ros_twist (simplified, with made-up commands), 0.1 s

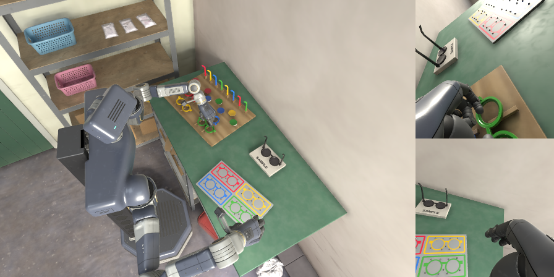R 422 -396 309, 1 39 -92, 100 6 3, 96, tips 15 -12 123, 21 106 124, 4 106 125, -13 107 122, -28 104 102. L 464 278 42, 0 0 -100, -45 89 0, 19, tips 17 -23 107, 17 -70 108, 6 -44 75, -9 -40 66, -22 -39 59. Base. Camera 228 -619 1274, 15 53 -83, 97 -26 0

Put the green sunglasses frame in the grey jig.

right_twist: {linear: {x: 0.000, y: 0.000, z: 0.000}, angular: {x: 0.00, y: 0.00, z: 0.00}}
right_gripper: {position: 0.096}
right_thumb: {thumb_x: 0.000, thumb_y: 0.000, thumb_z: 0.000}
right_index: {index_x: 0.000, index_y: 0.000, index_z: 0.000}
right_middle: {middle_x: 0.000, middle_y: 0.000, middle_z: 0.000}
right_ring: {ring_x: 0.000, ring_y: 0.000, ring_z: 0.000}
right_little: {little_x: 0.000, little_y: 0.000, little_z: 0.000}
left_twist: {linear: {x: -0.010, y: 0.002, z: -0.040}, angular: {x: 0.00, y: 0.00, z: 0.00}}
left_gripper: {position: 0.019}
left_thumb: {thumb_x: 0.000, thumb_y: 0.000, thumb_z: 0.000}
left_index: {index_x: 0.000, index_y: 0.000, index_z: 0.000}
left_middle: {middle_x: 0.000, middle_y: 0.000, middle_z: 0.000}
left_ring: {ring_x: 0.000, ring_y: 0.000, ring_z: 0.000}
left_little: {little_x: 0.000, little_y: 0.000, little_z: 0.000}
cmd_vel: {linear: {x: 0.000, y: 0.000}, angular: {z: 0.00}}
